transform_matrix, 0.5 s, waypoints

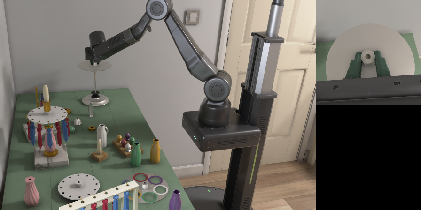R 549 -496 234, -2 -69 -72, -100 2 0, 23. Base. Camera 785 1353 867, -28 -86 -43, -96 29 6
matrix: -0.015 -1.000 -0.017 0.549 -0.719 0.023 -0.694 -0.496 0.695 0.002 -0.719 0.234; gripper: 0.023
base: 0.000 0.000 0.000

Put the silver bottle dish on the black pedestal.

matrix: -0.016 -1.000 -0.017 0.548 -0.719 0.023 -0.695 -0.495 0.695 0.001 -0.719 0.135; gripper: 0.000
